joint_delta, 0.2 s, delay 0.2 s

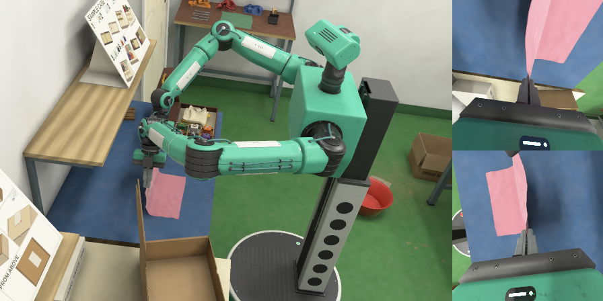R joints 104 18 -128 84 -52 42 -47, 648 -28 908, 0 38 -93, 100 1 0, 2. L joints 97 25 -113 86 86 -89 -28, 643 190 920, 0 38 -93, -100 -1 0, 2. Torso joints 646. Base. Camera 417 1350 2007, -3 -79 -61, -99 -6 13

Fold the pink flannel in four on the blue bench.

R481490501465509504477501 L488487494466495513483501 T501 B500500500
